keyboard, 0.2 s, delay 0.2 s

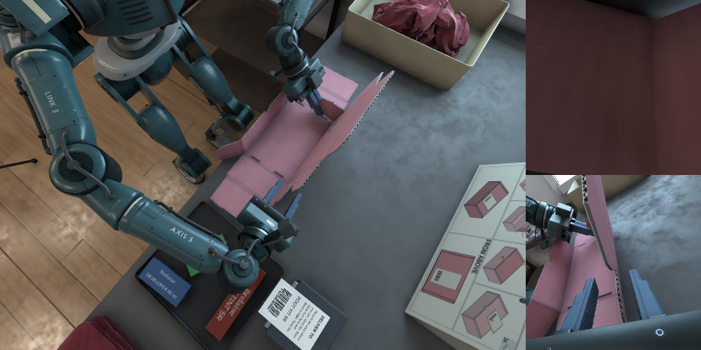R 39 563 176, 46 40 80, 78 25 -57, 39. L 141 629 433, 53 76 -38, 59 0 81, 3. Base. Camera 652, -2 93 36, 100 3 0

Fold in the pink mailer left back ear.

R> d4 f4 w8 x14 L> z2
